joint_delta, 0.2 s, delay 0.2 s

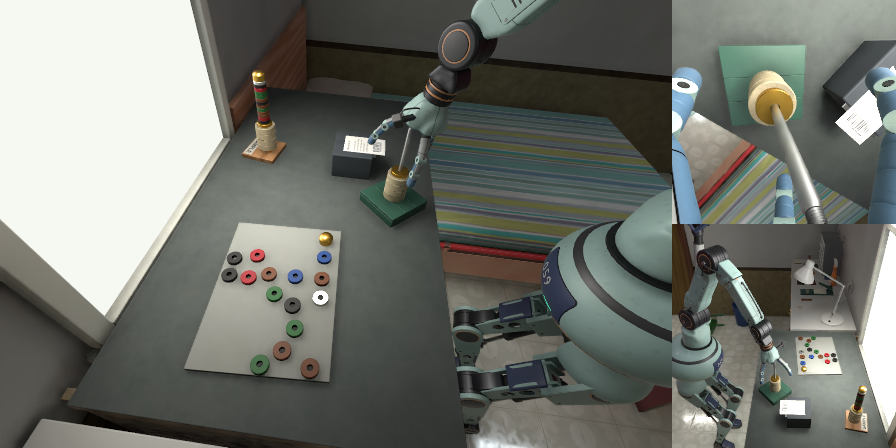R joints 23 16 121 14 23 36, 415 -168 154, 22 -5 -97, 33 -94 12, 142, tips 0 -81 147, 70 40 147, -70 41 147. Torso joints 263. Base. Camera 445 460 573, 12 -66 -74, -97 -24 5

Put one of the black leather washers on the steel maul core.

R500493499495508505492t500508500i494496500m507496500 B500500500
